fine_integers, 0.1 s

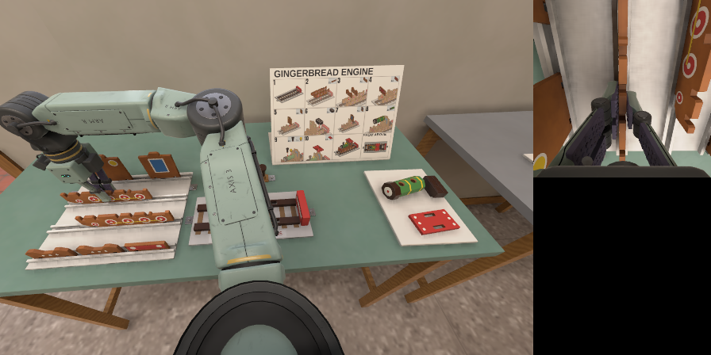R 622 410 42, 0 0 -100, -100 1 0, 8. Base. Head -5 48. Camera 235 -7 500, 67 -6 -74, -8 -100 0
62228,41045,4236,22043,-22330,-8,804,0,0,0,-841,8361

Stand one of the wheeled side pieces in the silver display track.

62229,41045,5536,22040,-22331,-7,868,-6,-7,0,-836,8361
